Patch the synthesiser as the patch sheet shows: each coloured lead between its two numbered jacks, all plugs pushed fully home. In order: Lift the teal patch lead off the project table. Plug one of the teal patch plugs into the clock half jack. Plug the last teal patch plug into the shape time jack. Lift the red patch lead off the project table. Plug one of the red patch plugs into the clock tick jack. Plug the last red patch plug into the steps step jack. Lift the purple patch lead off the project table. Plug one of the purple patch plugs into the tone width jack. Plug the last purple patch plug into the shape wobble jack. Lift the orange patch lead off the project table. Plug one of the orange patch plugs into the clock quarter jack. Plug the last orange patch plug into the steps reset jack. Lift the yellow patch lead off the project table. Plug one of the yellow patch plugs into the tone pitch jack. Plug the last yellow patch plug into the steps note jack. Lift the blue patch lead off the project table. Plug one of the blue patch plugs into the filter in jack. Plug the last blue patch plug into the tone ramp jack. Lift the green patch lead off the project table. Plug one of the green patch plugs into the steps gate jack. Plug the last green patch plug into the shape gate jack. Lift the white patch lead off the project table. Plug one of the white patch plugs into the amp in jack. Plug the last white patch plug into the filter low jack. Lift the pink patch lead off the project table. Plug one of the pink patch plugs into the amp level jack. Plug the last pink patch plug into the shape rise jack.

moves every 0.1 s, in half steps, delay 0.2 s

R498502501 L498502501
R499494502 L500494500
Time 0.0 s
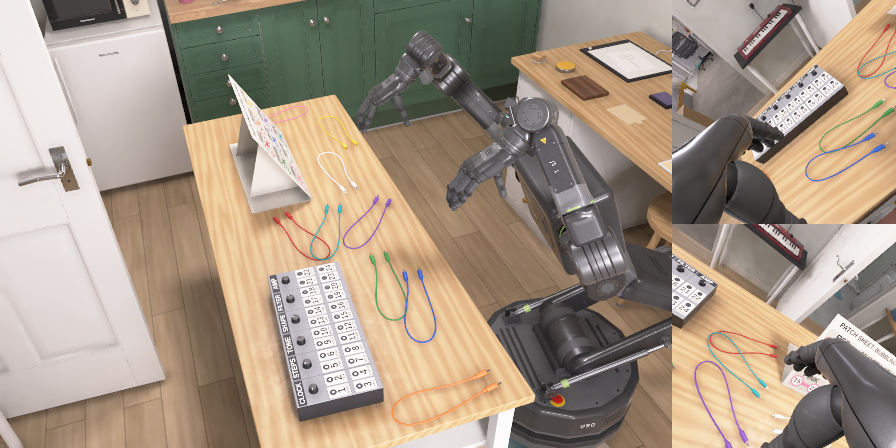C539 R517723626500600500401500486096t515488623i521606624m504606625r487607622l472604602e563723687 L562717535500600500599500514096t515512623i521394624m504394625r487393622l472396602e610724488

R504478501499500502500e509480504 L504480501499500502500e518476501
R506460500e512464503 L508462502e523458500
R506446502e516450500 L507448504499500502500e520446501
R501444502500500500500e519446497 L502444501e511446507
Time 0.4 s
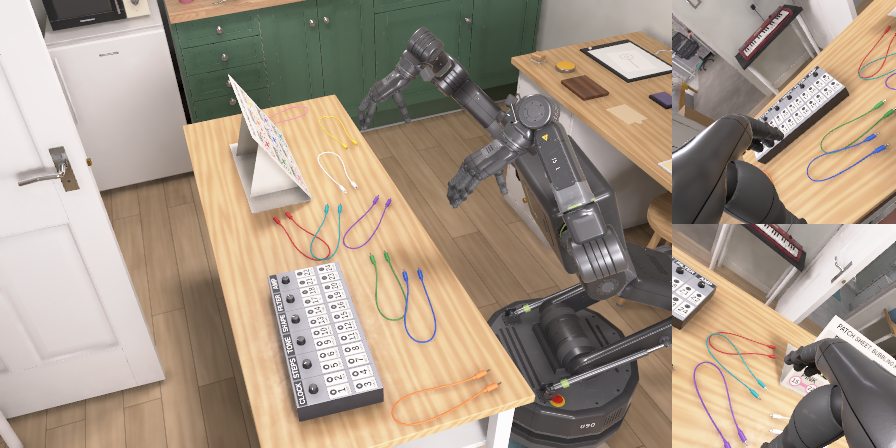C539 R517720626499600500401499486096t515488623i521606624m504606625r487607622l472604602e563722687 L563714535499600500599501514096t515512623i521394624m504394625r487393622l472396602e611722488

R496454501e519448499 L494452500e509452504
R492464498e520450503 L492462500e512454501
R492464500e519450505 L492464500e515454500
R494460500e522448504 L494460500e514454502
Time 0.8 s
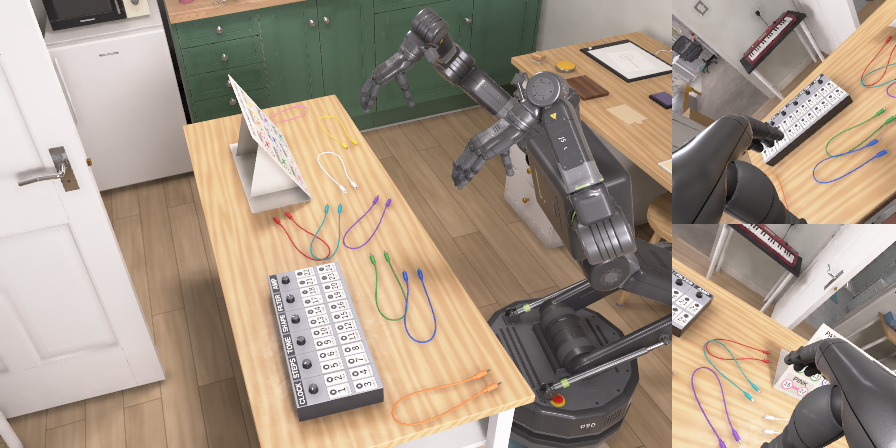C539 R519708626498600500401498486096t515488623i521606624m504606625r487607622l472604602e565712685 L565703536499600500599501514096t515512623i521394624m504394625r487393622l472396602e612712490

R494462498e520450503 L496460501e514456502
R492468500e517454505 L494466500e515458500
R488474499501500498500e517456506 L489472501501500498500e515460498
R488484499e514462510 L487482501e516464494
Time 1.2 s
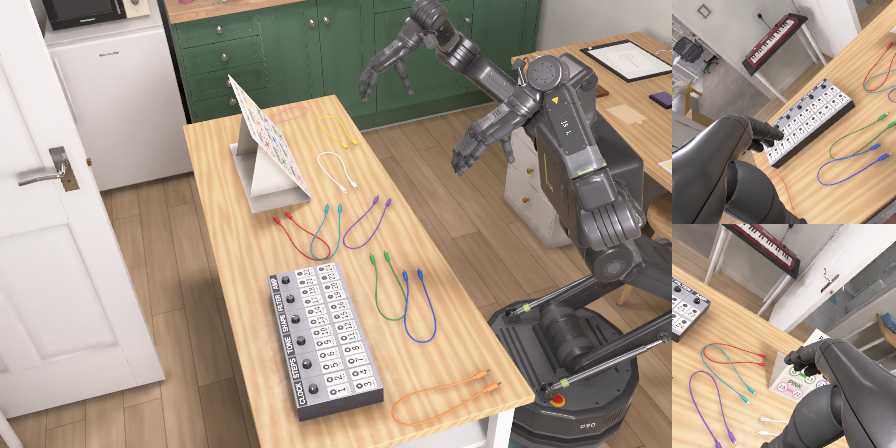C539 R518700626499600500401499486096t515488623i521606624m504606625r487607622l472604602e567703684 L564694535499600500599501514096t515512623i521394624m504394625r487393622l472396602e612704491

R488498499 L488496499501500498500e512482493
hold
hold
hold
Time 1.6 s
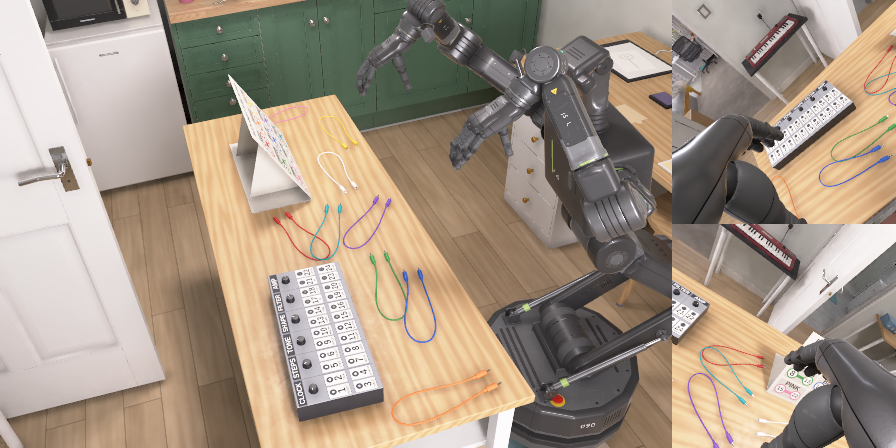C539 R517697626500600501401500486096t515488623i521606624m504606625r487607622l472604602e568698683 L563691535500600500599500514096t515512623i521394624m504394625r487393622l472396602e612698490

L499498502
E498501
E483506
R496502501 E459515
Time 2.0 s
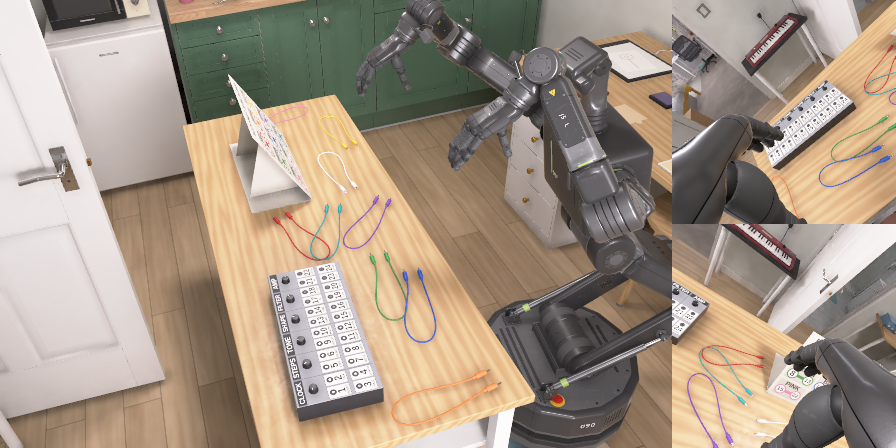C539 R517697626499600500401499486096t515488623i521606624m504606625r487607622l472604602e568697683 L562691535500600500599500514096t515512623i521394624m504394625r487393622l472396602e612698490

E439522
E439522
E458515
hold
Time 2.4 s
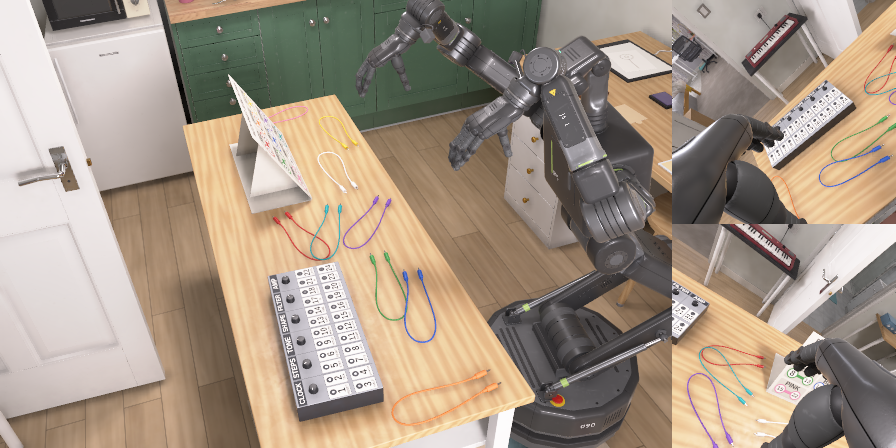C539 R517697626499600500401499486096t515488623i521606624m504606625r487607622l472604602e568697683 L563691535500600500599500514096t515512623i521394624m504394625r487393622l472396602e612698490

hold
hold
hold
hold
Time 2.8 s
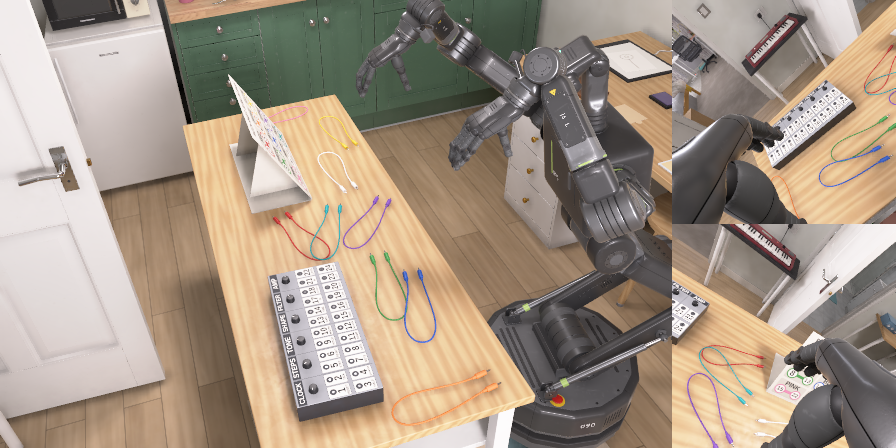C539 R517697626499600500401499486096t515488623i521606624m504606625r487607622l472604602e568697683 L563691535500600500599500514096t515512623i521394624m504394625r487393622l472396602e612698490

hold
E503500
E516500
E531500
E535500
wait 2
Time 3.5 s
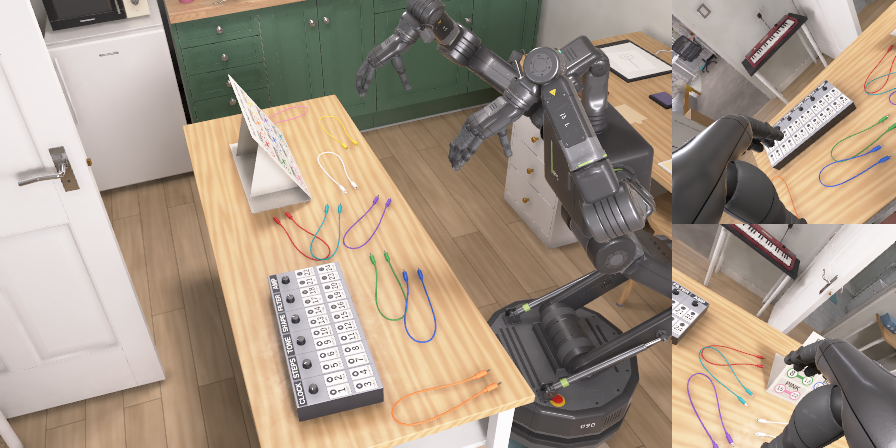C539 R517697626499600500401499486096t515488623i521606624m504606625r487607622l472604602e568697683 L563691535500600500599500514096t515512623i521394624m504394625r487393622l472396602e612698490

hold
hold
hold
hold
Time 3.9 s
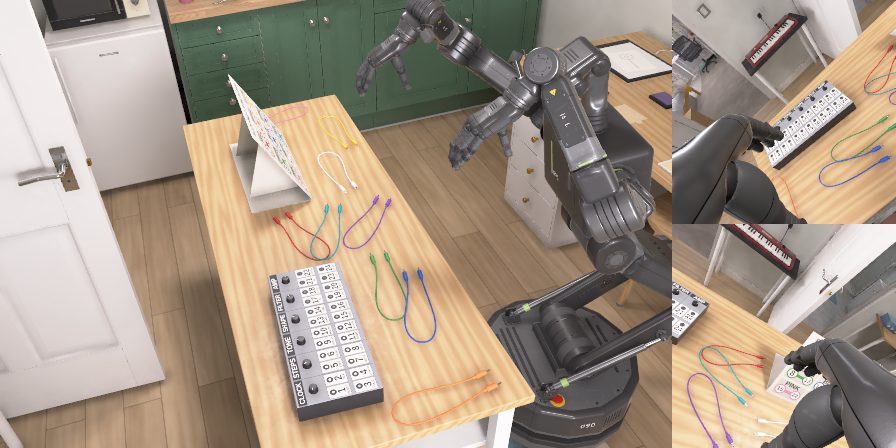C539 R517697626499600500401499486096t515488623i521606624m504606625r487607622l472604602e568697683 L563691535500600500599500514096t515512623i521394624m504394625r487393622l472396602e612698490

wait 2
Ri498500500m500487500r500495501
Ri496500500m500461491r500472499l501485506
Ri495500500m501443468r501440477l505454502
Rm502452453r502440452l507436478
Ri498500500m502475459r504464447l506451454
Rr502491466l504479458
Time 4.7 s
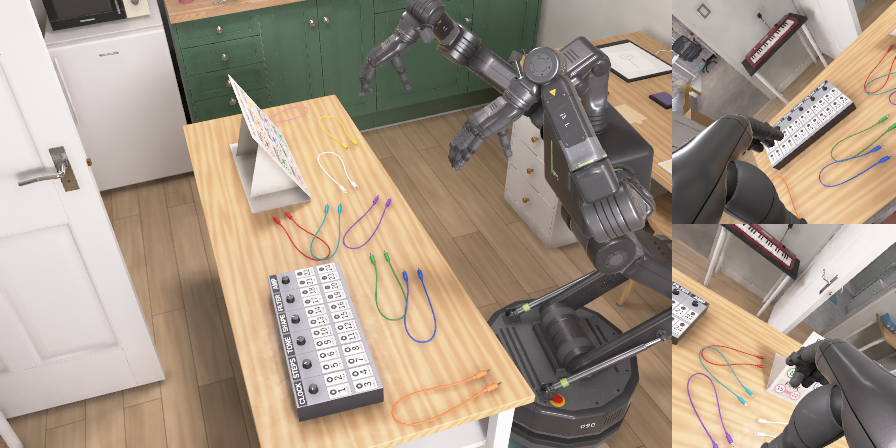C539 R517697626499600500401499486078t515488623i517605624m505557607r485561612l473574609e568697683 L563691535500600500599500514096t515512623i521394624m504394625r487393622l472396602e612698490

Rm501499492l501499476
Rm500500498r500501497
R496502500r500500498
R496504498498500498500r500500499l501500498
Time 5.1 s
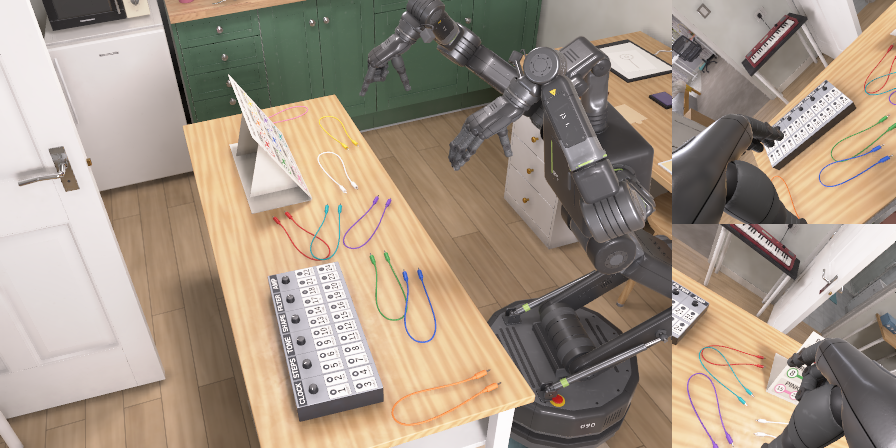C539 R517697626499600500401499486072t515488623i516605624m506543575r490540568l478538563e568697683 L563691535500600500599500514096t515512623i521394624m504394625r487393622l472396602e612698490

R497506492494498497500
R500508486491498495500
R500510480487498494500e508496515 L496502502
R503512472481496492500e510498519
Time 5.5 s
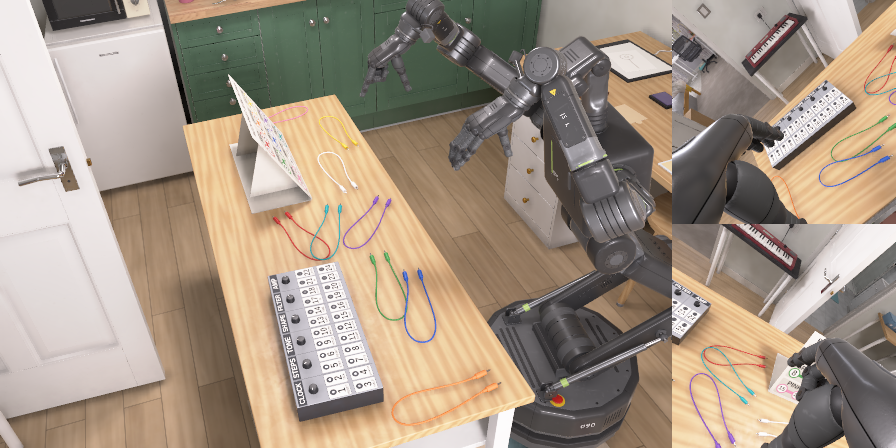C539 R517697625500600499401500486072t515488623i516605624m506543574r490540566l479539560e568698683 L563691535500600500599500514096t515512623i521394624m504394625r487393622l472396602e612698490

R506514466477496489500e510500521
R511516459471496487500e508500521
R516514454468498482500e509502523
R518514450462498477500e507504523
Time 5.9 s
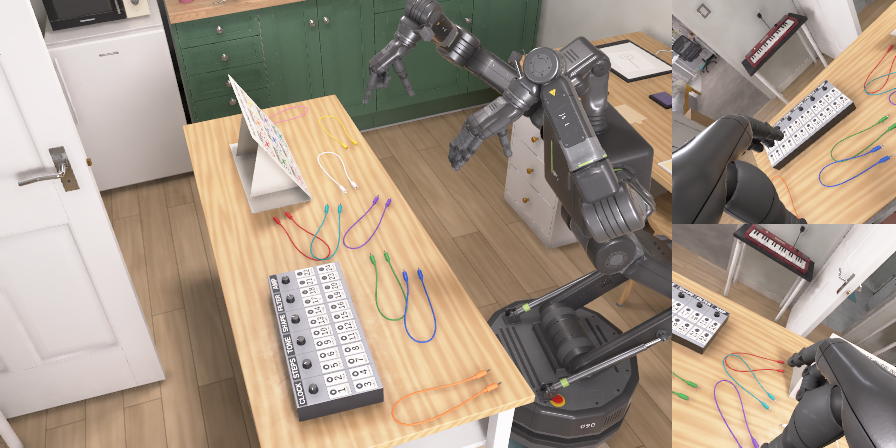C539 R519699619506599487401504483072t515488623i516605624m506543574r490540566l479539560e567699684 L563691535500600500599500514096t515512623i521394624m504394625r487393622l472396602e612698490

R523510446459500475500e507506525
R529506445455500468500e509506527
R535498444452502462500e509508529
R537492444449504456500e509508529
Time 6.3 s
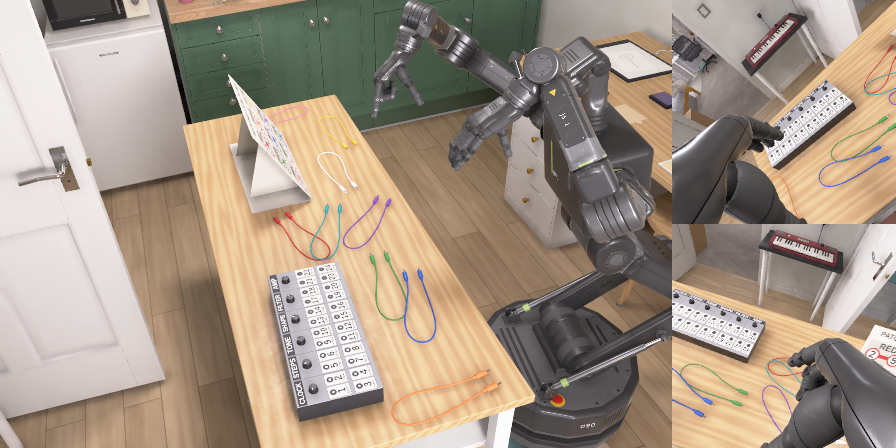C539 R524701608521590463403514480072t515488623i516605624m506543574r490540566l479539560e567701686 L563691535500600500599500514096t515512623i521394624m504394625r487393622l472396602e612698490

R539484446448506449500e508512531
R536476450445508441500e508512531
R533464458444510433500e510512533
R526456465445512425500e510514533
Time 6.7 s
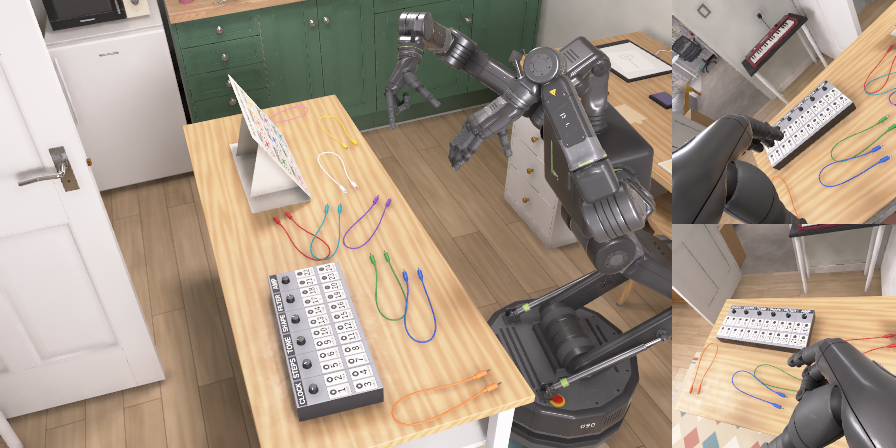C539 R534699595543562435410535474072t515488623i516605624m506543574r490540566l479539560e567704690 L563691535500600500599500514096t515512623i521394624m504394625r487393622l472396602e612698490

R515448474445514417500e512512534
R502444484446516409500e512516536
R486444496447516403500e512516536
R469446506450516397500e512514534
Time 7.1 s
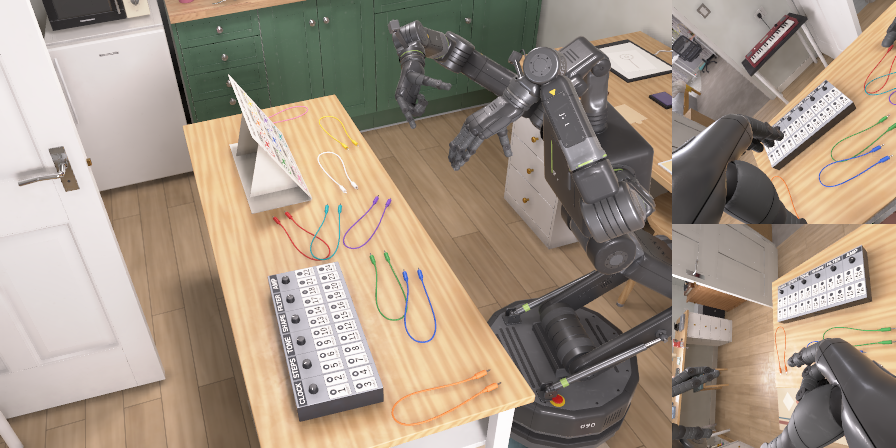C539 R541687586555505416435565461072t515488623i516605624m506543574r490540566l479539560e566708693 L563691535500600500599500514096t515512623i521394624m504394625r487393622l472396602e612698490

R450450514451518389500e516514536
R433454522450518381500e516512534
R418456526446520377500e515506528
R414456530446520381500
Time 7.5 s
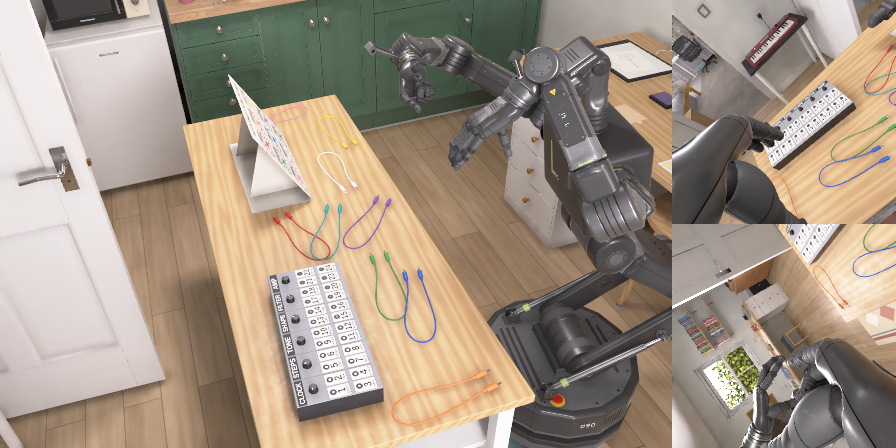C539 R535673587523444420485579440072t515488623i516605624m506543574r490540566l479539560e567712698 L563691535500600500599500514096t515512623i521394624m504394625r487393622l472396602e612698490

R422462529449520389500
R430472530450518397500
R438484529450516399500
R444502530449514401500
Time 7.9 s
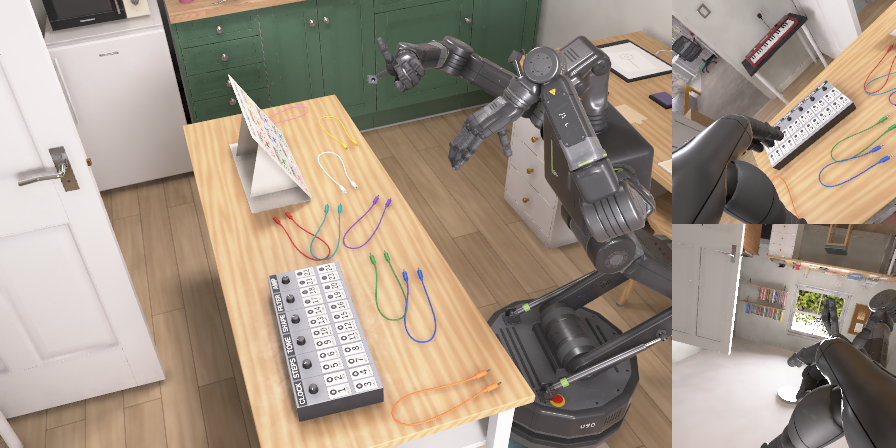C539 R516663593455429447531544415072t515488623i516605624m506543574r490540566l479539560e567714700 L563691535500600500599500514096t515512623i521394624m504394625r487393622l472396602e612698490

R454518529449514405500e511486507
R462532528449514407500
R473542527450516409500
R483554524452518412500e511484505
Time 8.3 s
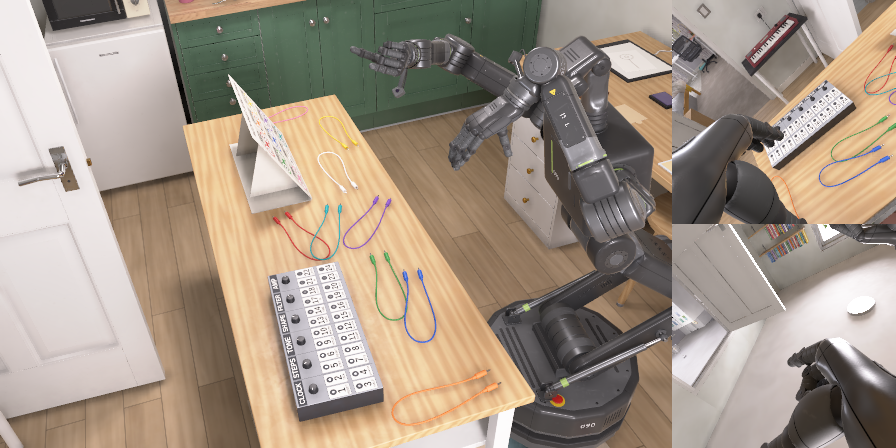C539 R503664600410466474532486406072t515488623i516605624m506543574r490540566l479539560e568712699 L563691535500600500599500514096t515512623i521394624m504394625r487393622l472396602e612698490

R493558523455520418500e511484505
R501560522457522422500e510484503
R510560521460524427500e510484503
R518560518464526431500
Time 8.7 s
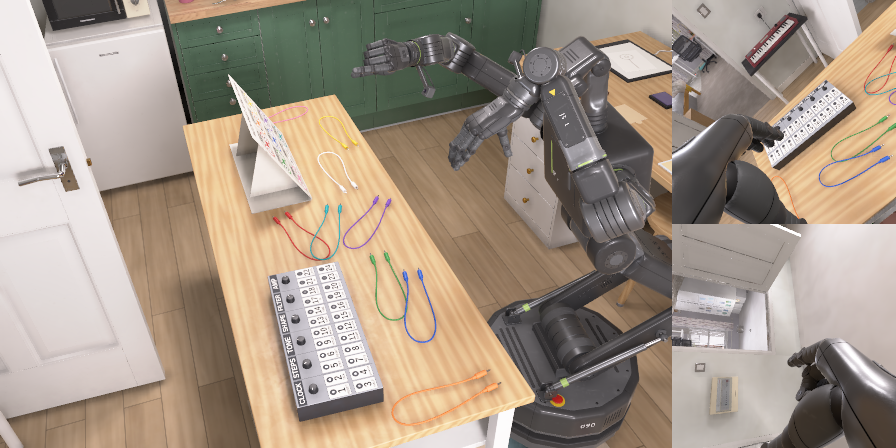C539 R499676606403521488498445417072t515488623i516605624m506543574r490540566l479539560e568711698 L562691535500600500599500514096t515512623i521394624m504394625r487393622l472396602e612698490

R524558519467528438500
R526552519472530444500
R528548519476530449500
R532544518479528453500
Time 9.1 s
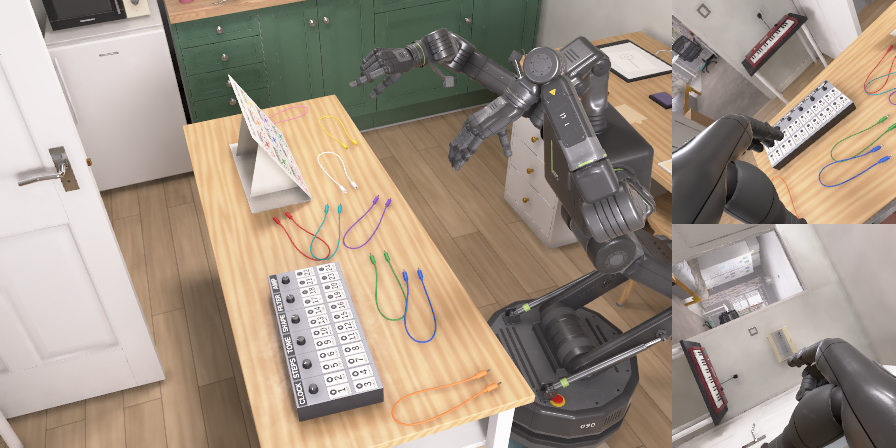C539 R504690610423564492454437437072t515488623i516605624m506543574r490540566l479539560e568709697 L563691535500600500599500514096t515512623i521394624m504394625r487393622l472396602e612698490

R532542518483528458500
R532536518486526464500
R530532518488526468500e506488499
R528526517491524473500e504490498
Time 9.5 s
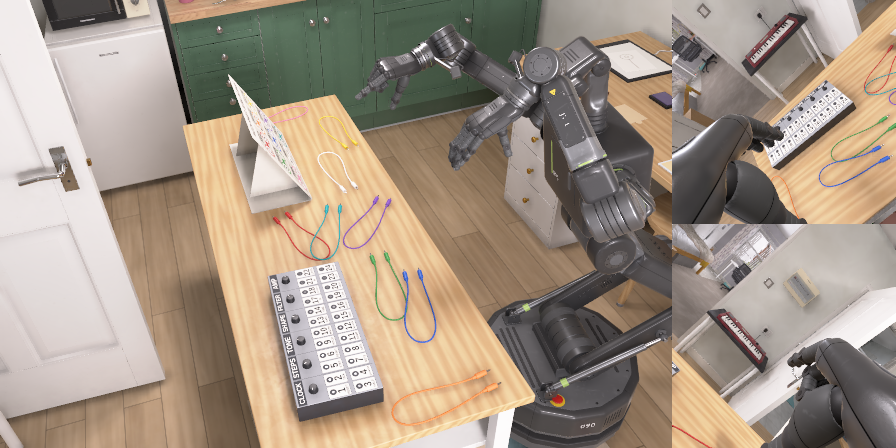C539 R512699614447585494424450459072t515488623i516605624m506543574r490540566l479539560e568708696 L563691535500600500599500514096t515512623i521394624m504394625r487393622l472396602e612698490

R524524515493520475500
R523518513494518479500
R519518510496516483500
R513514508497512488500
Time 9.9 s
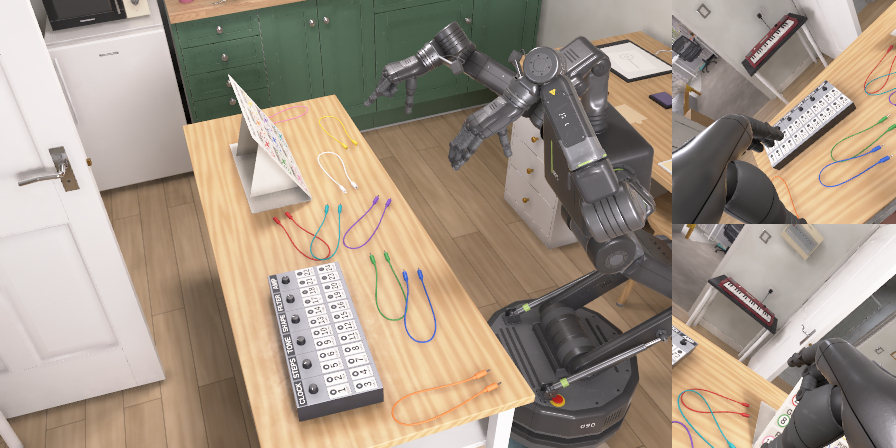C539 R519705618464593495410464476072t515488623i516605624m506543574r490540566l479539560e567707695 L563691535500600500599500514096t515512623i521394624m504394625r487393622l472396602e612698490

R507510507499508490500
R503506504501506494500
hold
R498502502
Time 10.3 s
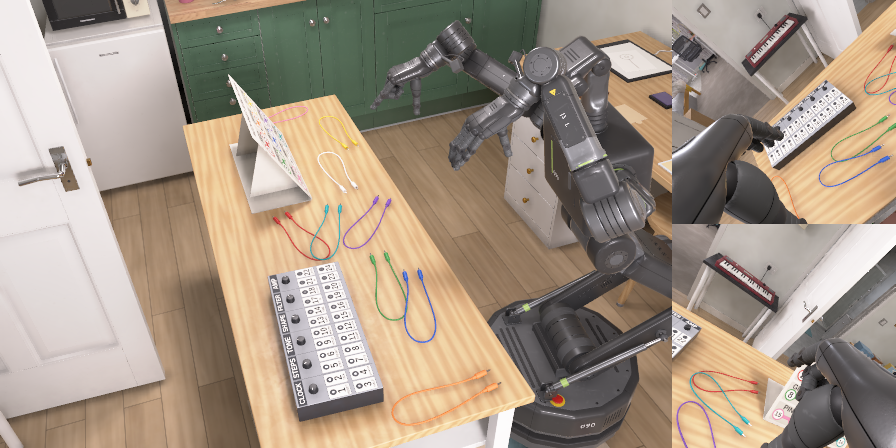C539 R523708620473596496405473485072t515488623i516605624m506543574r490540566l479539560e568706694 L563691535500600500599500514096t515512623i521394624m504394625r487393622l472396602e612698490

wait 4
R496504500
R494504499
hold
hold
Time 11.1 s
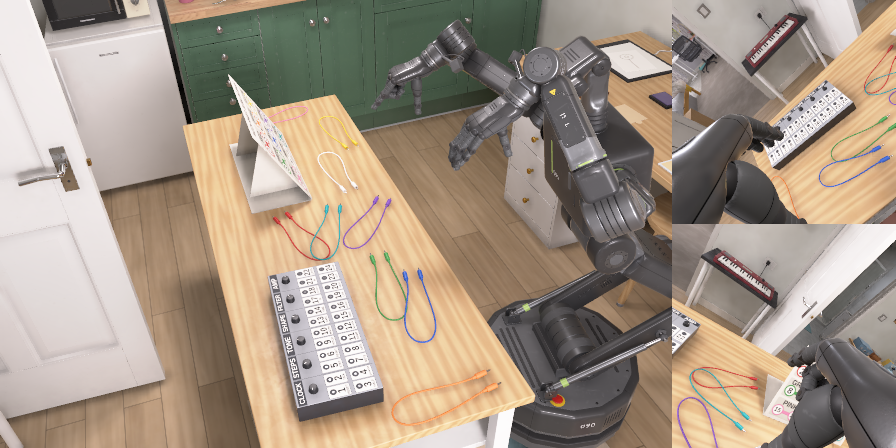C539 R524708620474596497404474487072t515488623i516605624m506543574r490540566l479539560e568706694 L563691535500600500599500514096t515512623i521394624m504394625r487393622l472396602e612698490

R496504500
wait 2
Lr500504501
Li501500500m501500500r500524499l501512505
Li502500500m502500500r501558481l505543504
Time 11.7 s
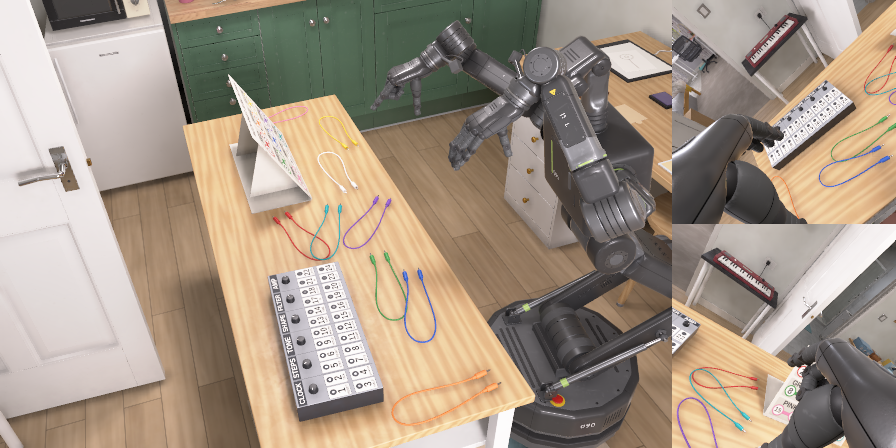C539 R523708620474596497404474487072t515488623i516605624m506543574r490540566l479539560e567706694 L563691535500600500599500514096t515512623i521394624m504394625r487393622l472396602e612698490

Lr502561455l507563481
Li502500500r503540449l506551455
Ll502524457
Lr501501487l500502476
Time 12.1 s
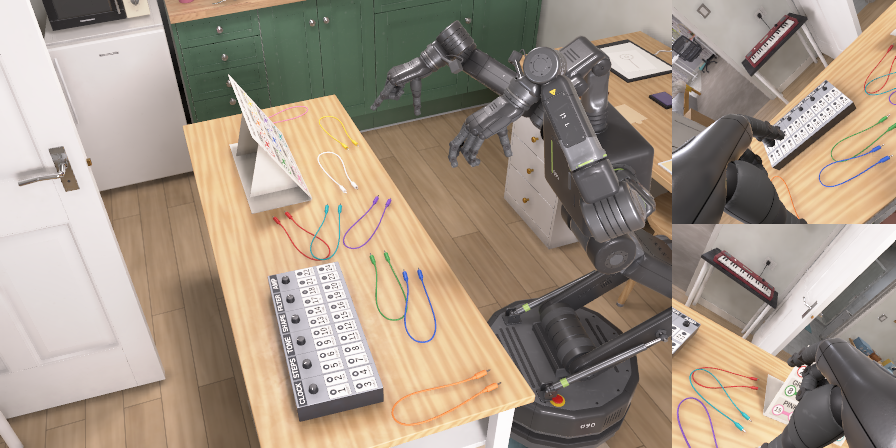C539 R523708620474596497404474487072t515488623i516605624m506543574r490540566l479539560e567706694 L563691535500600500599500514096t515512623i523395624m506394625r489456592l477450598e612698490

Ll501500494
R496504503t500504501i499497501 L496502502498504500500t500497501i500507501m500504500r500499496l501500496
R492512513498502498500t500509501i499491501 L496504502496514503500t500491501i500512501m500509500e525496489
R487522525498506496500t500511501i500489501 L496508502491526509500t500489501i500514501m500512500e537498480
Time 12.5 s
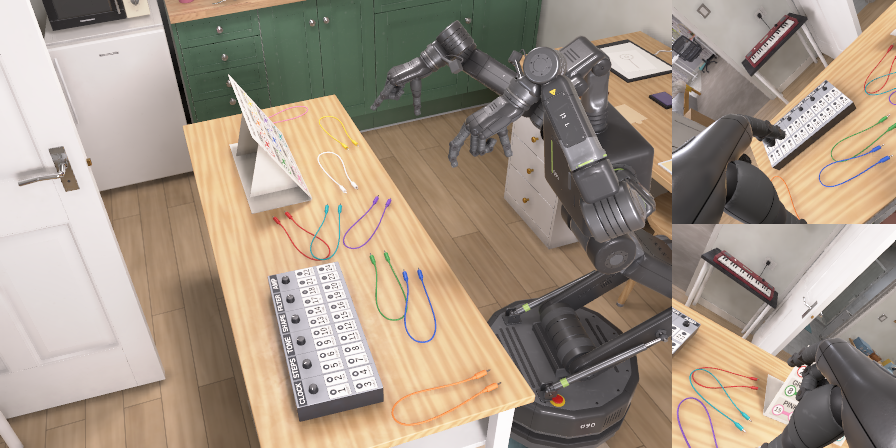C539 R523708620474596497404474487072t515488623i516605624m506543574r490540566l479539560e567706694 L563691535500600500599500514096t515512623i524395624m506394625r490460570l479462563e612698490

R482530536498510496500t500512500i500488500 L496510502486538512500t500489500i500512500m500512500r500500499e547500473
R481534540497512496500t500511495i500488491 L496510503482546514500t500489500i500511500m500512500e540508473
R479538544497512496500t500512489i500487485 L496512502482550516500t500487500i500511500m500512500e527518473
R478538546498512496500t500512483i501488483 L494514501482550516500t500486500i500511500m500512500e519526474
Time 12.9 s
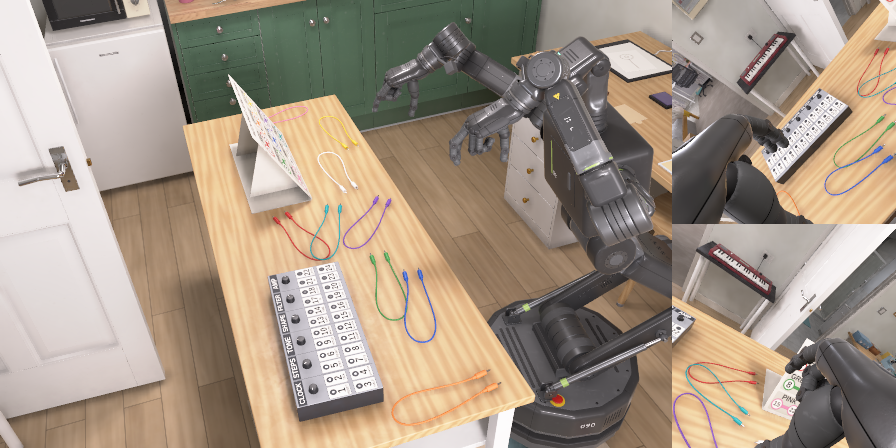C539 R522712625475597497404475491054t515499624i515594625m506543574r490540566l479539560e568709697 L562692535494600494600506497079t515501624i524410626m506406625r490459566l479461560e617698488

R476542549498514496500t500509486i501490490 L492514501482550516500t500488500i500512500m500512500e519528474
R476544551497514496500t501511491i502489496 L492516501482548516500t500489500i500512500m500512500e519528476
R475542553497514494500t500505498i500500499 L494514499482550516500t500490500i500508500m500512500e521528476
R475544553497516494500t501509498i501493498m500500498r500500498l500501499 L494516499482550514500t500491500i500506500m500505500e517530478
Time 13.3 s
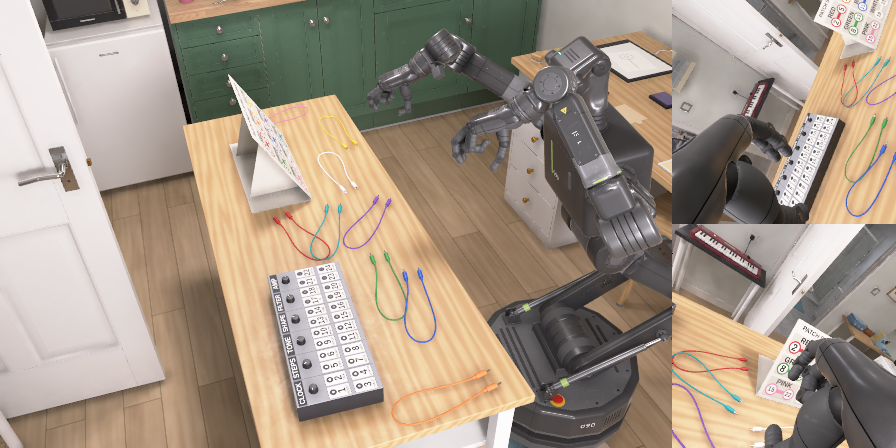C539 R518719634478598497402478500031t516514609i516577608m506543574r490540566l479539560e569714703 L561694535479597485591513461049t515486624i524423626m506420625r490460566l479461560e619704483

R473548557497516494500t500501500i500497500m500500499r501500500l500501500 L494516499482550514500t500496500m500505500e510530481
R470554563497516494500t501502500m500500501r500500501 L492518499482548516500t500497500m500503500
R470556567497518494500m500500501r500500501l500500501 L492520499482548516500t500500499i500502500m500501500
R469556571497520494500t500501500i500499500 L492520497482548514500t501491498i499505498m500504498r500500499l500499499
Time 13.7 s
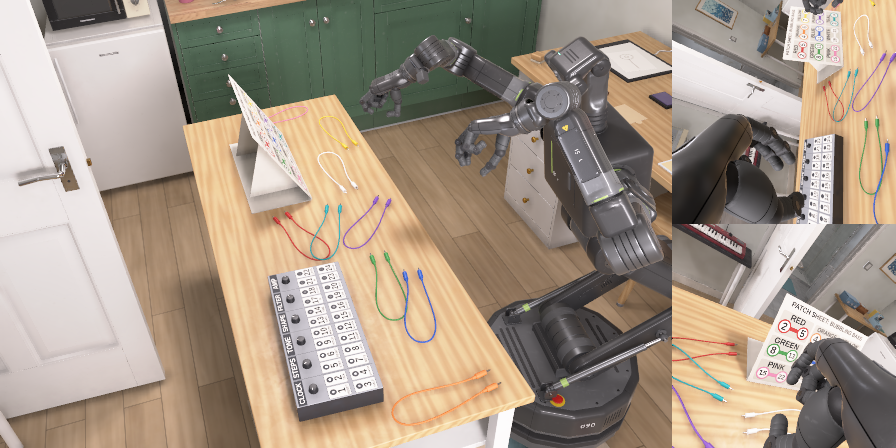C539 R513728646482598497402482511019t516523606i517570607m506544573r490540565l479539559e572720710 L560697535463591482570515430029t515476624i524433626m506430625r490460566l479461560e620711480

R467560575497522494500t500508498i501491497m500500498r500500498l500500498 L490520497484546514500t500498500i500501500m500501500r499500500
R464564578497522494500t500502500i500501500m500501500r500500499l500499500 L488522497484542512500t500494499i500503499m500504499r500500499
R464568580495522491500i499502500m500500501r499500500 L488522497487538510500t501489497i499505499m500506498r500500497l500500498
R464566582495522491500i499505502m500500501r500500501 L488522497489534511500t499502501i500498501m500499501r500500501l500500501
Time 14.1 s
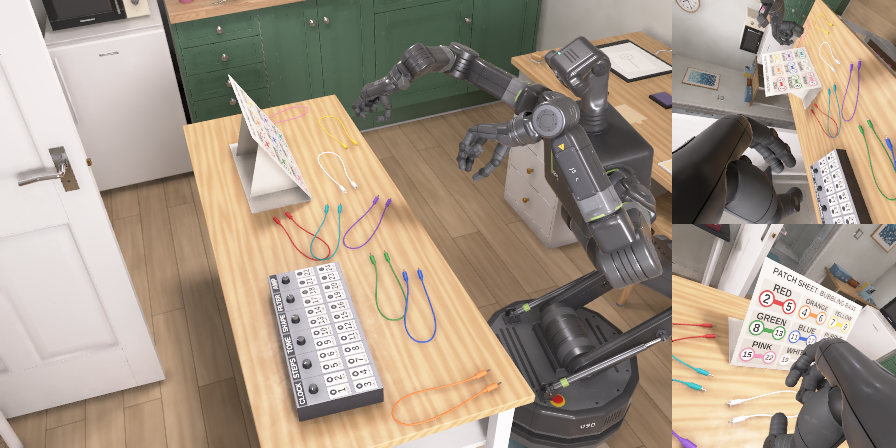C539 R507740660486599497404487525016t517524606i517567607m506543574r490540566l479539559e575726716 L558700535448584486540510409020t516471623i523436625m506434624r490460565l479461559e620717477

R464568584497522494500e531520530 L488522497489530509500i500496501
R464566582497522494500e531514528 L488522497491524507500t499508502i501495501r500500502
R466566581495522493500 L486520496493516505500
R467562575497522494500 L488520497496510503500
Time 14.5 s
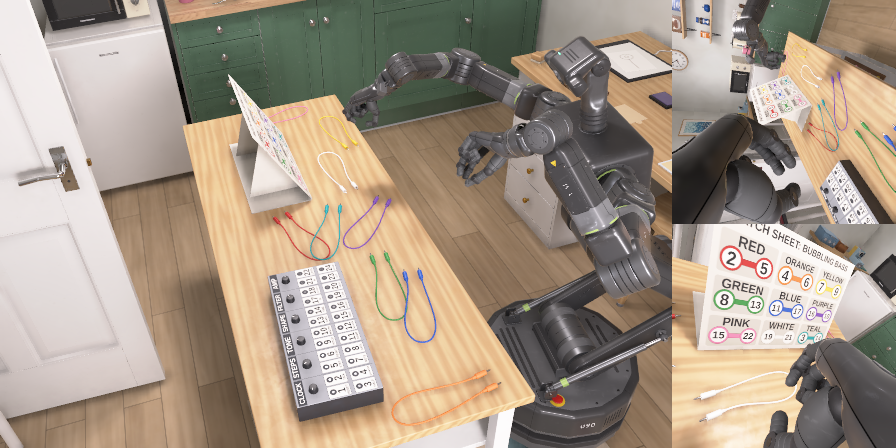C539 R500754677491600496409494540016t517525607i517569608m506544574r490540566l478539560e579732720 L556704534439579493515503401019t515470624i523436625m506435625r490460566l478461559e620722476

R473550559499518494500 L490516499498506502500
R481534540498512496500 L492512497500504500500
R490518519 L494506497500502500500
hold
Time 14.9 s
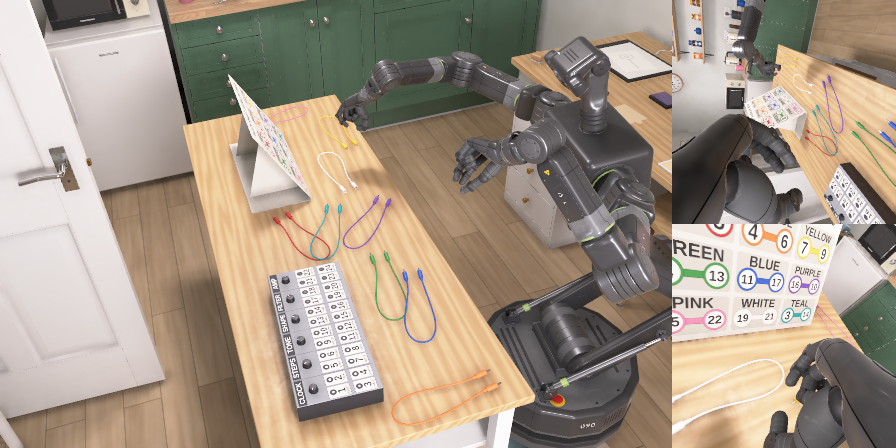C539 R494766693496600494416500554017t517525607i517569608m506544574r490540566l478539560e580736722 L554708534436577496507500400024t515473624i524434625m506434626r490460566l478461560e619724475

hold
hold
hold
hold
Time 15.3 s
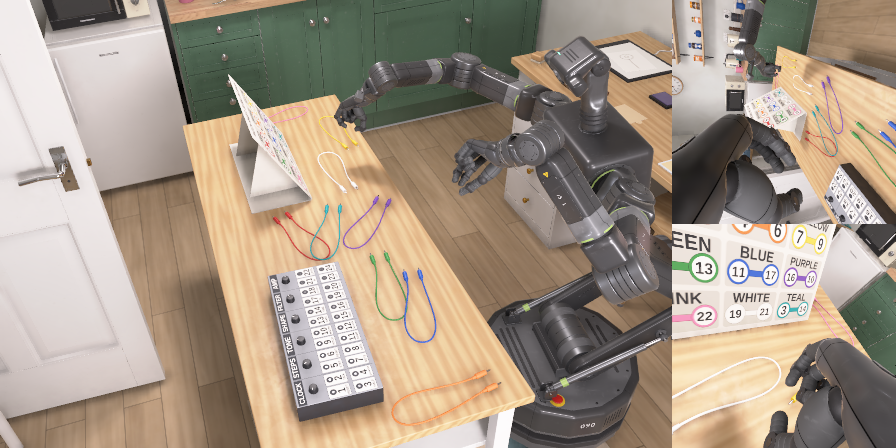C539 R493768695496600494417500556017t517525607i517569608m506544574r490540566l478539560e580737722 L554708534436577496506500400024t515473624i524434625m506434626r490460566l478461560e619725475

L494504499
L494506499
hold
L496502498
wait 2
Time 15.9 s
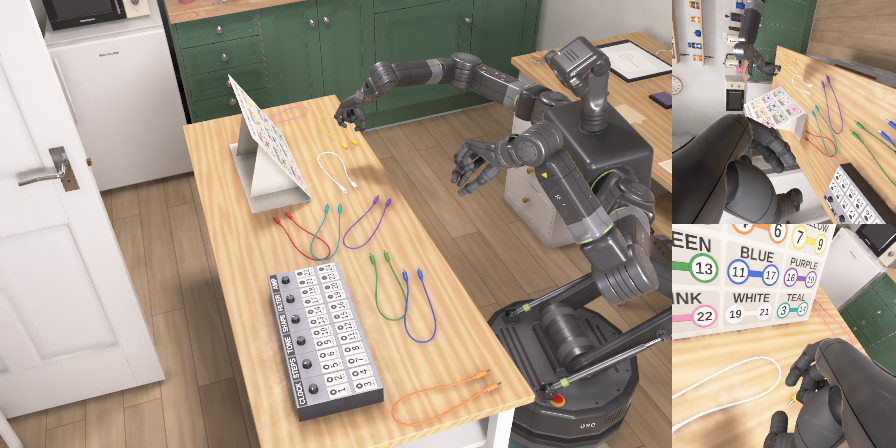C539 R493768695496600494417500556017t517525607i517569608m506544574r490540566l478539560e580737722 L553709534436577496506500400024t515473624i524434625m506434626r490460566l478461560e619725475

B501502501
B505510504
B511521508
B517532513
B523541516
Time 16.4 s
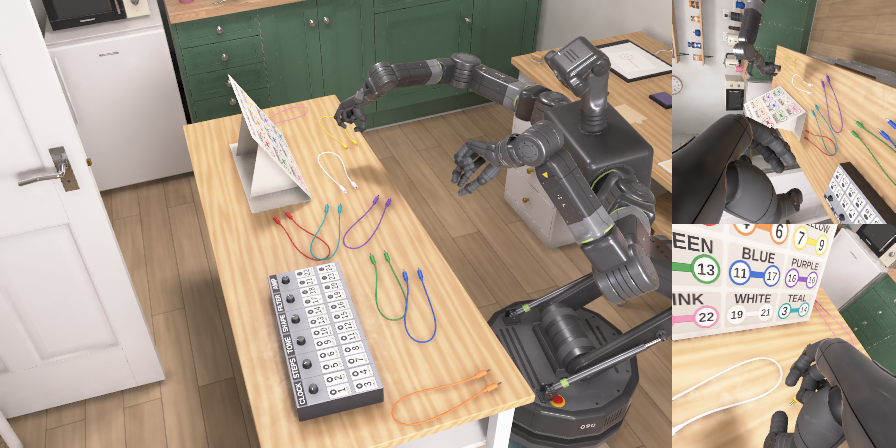C539 R492768694496600493417500555017t517525607i517569608m506544574r490540566l478539560e579737720 L553708533436576496506499400024t515473624i524434625m506434626r490460566l478461560e619725473

B529549518
B531555521
B530558524
B531560526
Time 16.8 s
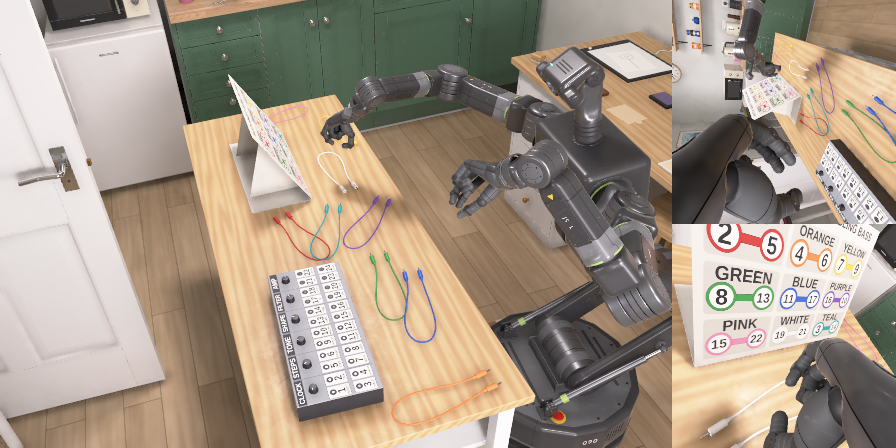C539 R481768669497600493414501551017t517525607i517569608m506544574r490540566l478539560e567736699 L549708511436577493511499401024t515473624i524434625m506434626r490460566l478461560e621726454

B531559525
B527553522
B524548521
B520541517
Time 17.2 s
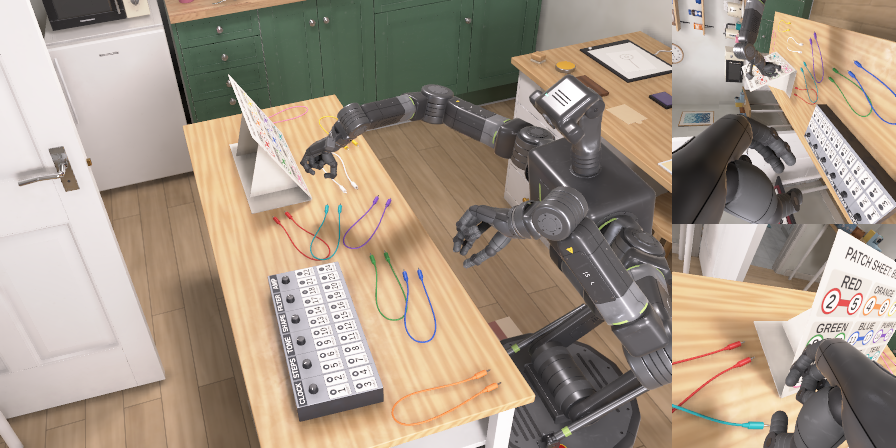C539 R468768628497600494411500545017t517525607i517569608m506544574r490540566l478539560e554737669 L547709475437577489518500402024t515473624i524434625m506434626r490460566l478461560e623725426

B517533513
B512522509
B506511505
hold
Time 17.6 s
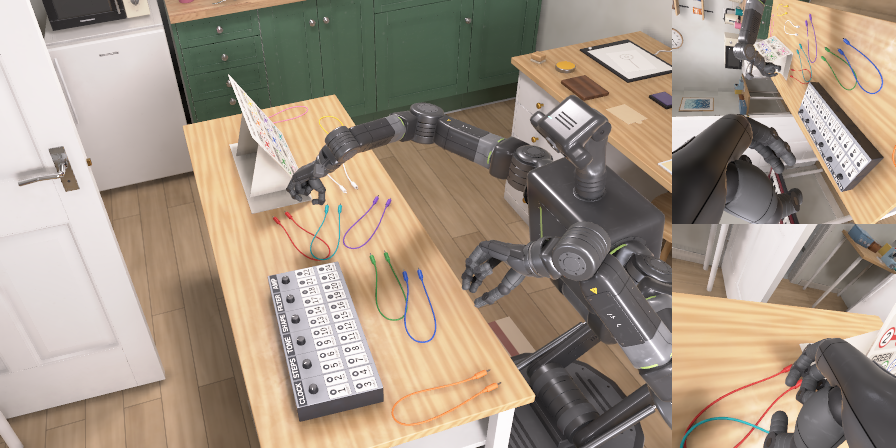C539 R461767600497600494409500541017t517525607i517569608m506544574r490540566l478539560e545737645 L548709451437577486522500403024t515473624i524434625m506434626r490460566l478461560e626725405

hold
hold
hold
hold
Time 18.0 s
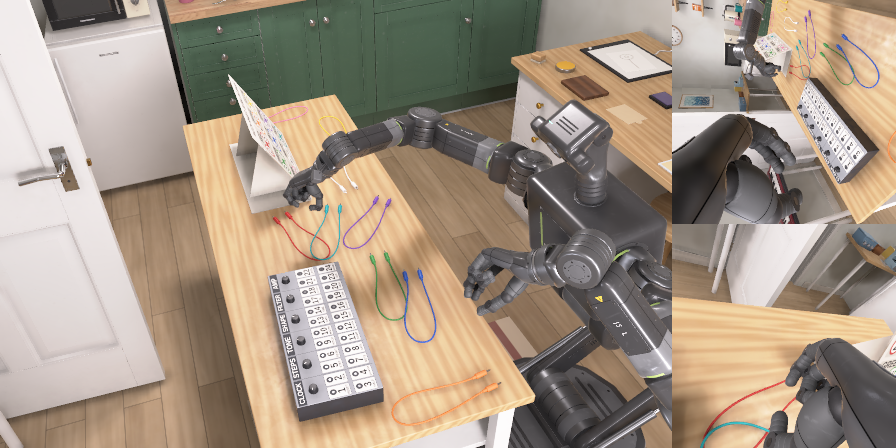C539 R460768597497600493408500540017t517525607i517569608m506544574r490540566l478539560e544737641 L548708449437577485523500403024t515473624i524434625m506434626r490460566l478461560e626724402

hold
hold
hold
R503538503
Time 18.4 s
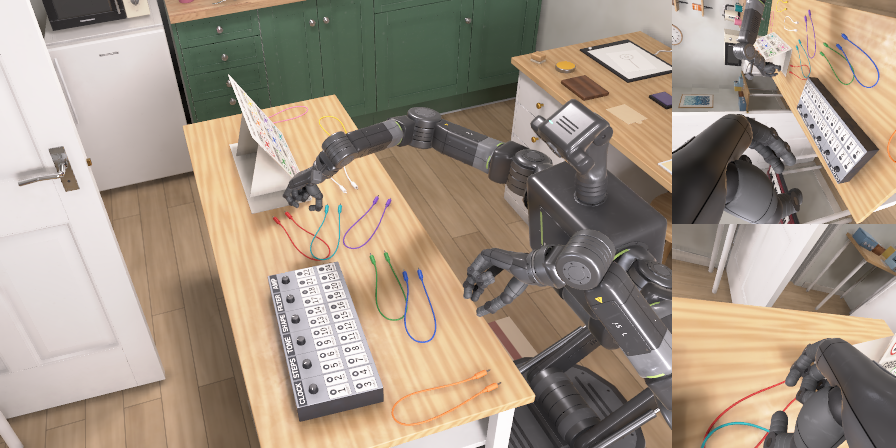C539 R460768596498600493408500540017t517525607i517569608m506544574r490540566l478539560e543737640 L548709448438577485523500403024t515473624i524434625m506434626r490460566l478461560e626725402

R505578506
R506600508500502500500
R507590511
R506558506
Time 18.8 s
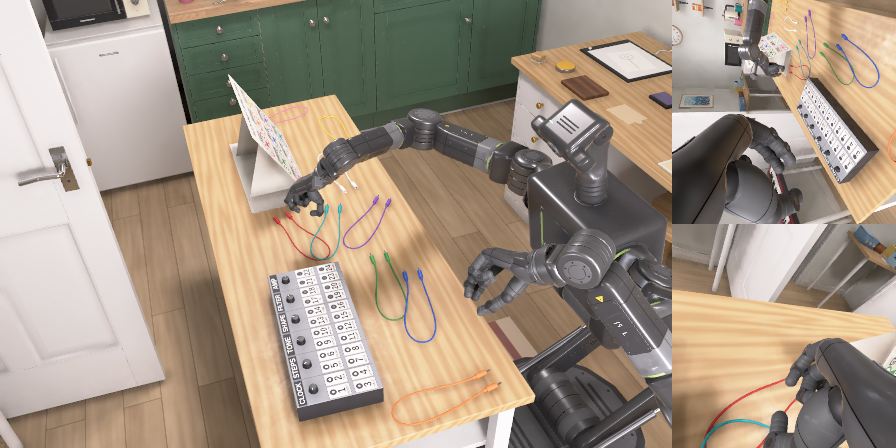C539 R460778597498600493408500540017t517525607i517569608m506544574r490540566l478539560e545741642 L548709448438577485523500403024t515473624i524434625m506434626r490460566l478461560e626725402

hold
hold
R502500499502500501500 L502502499
hold
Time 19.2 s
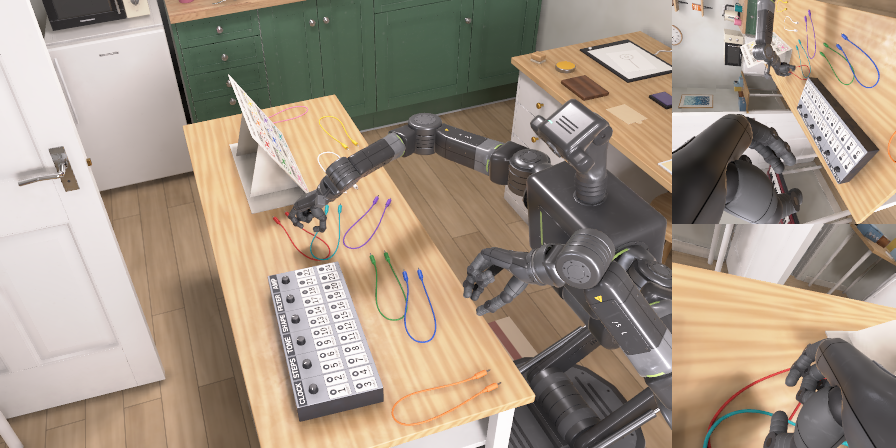C539 R461788598497600493409500541017t517525607i517569608m506544574r490540566l478539560e546743643 L548709448438577485523500403024t515473624i524434625m506434626r490460566l478461560e626725402

hold
hold
hold
R502498501
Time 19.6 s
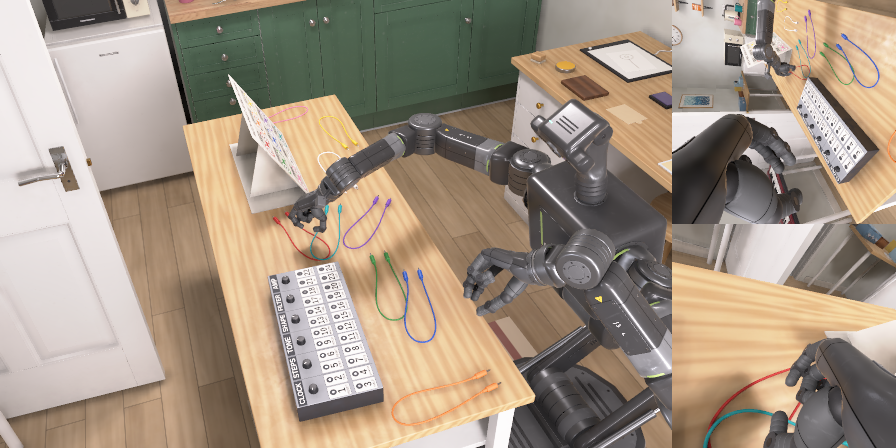C539 R461788598497600494409500541017t517525607i517569608m506544574r490540566l478539560e545743643 L548709448438577485523500403024t515473624i524434625m506434626r490460566l478461560e626725402

R506498500
hold
R504500501
hold
hold
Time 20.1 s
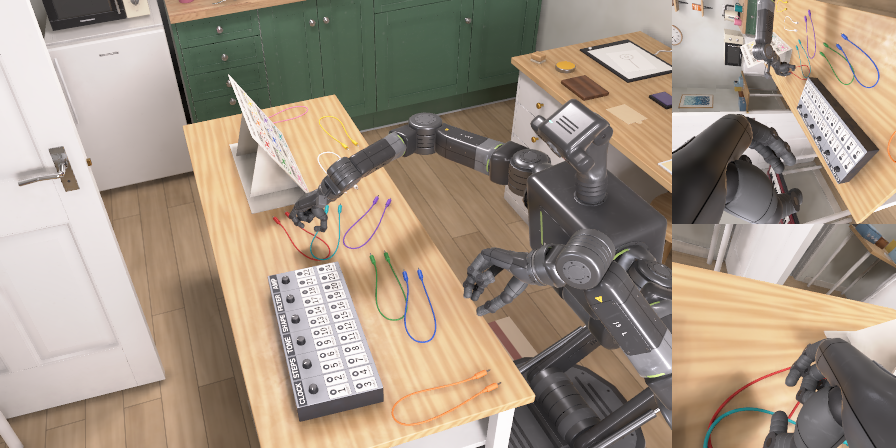C539 R462787598497600494409500541017t517525607i517569608m506544574r490540566l478539560e546743643 L548709448438577485523500403024t515473624i524434625m506434626r490460566l478461560e626725402

R502526501
R502552501
R502566501e500512500
R502560501498502501500e500508500
R502538501
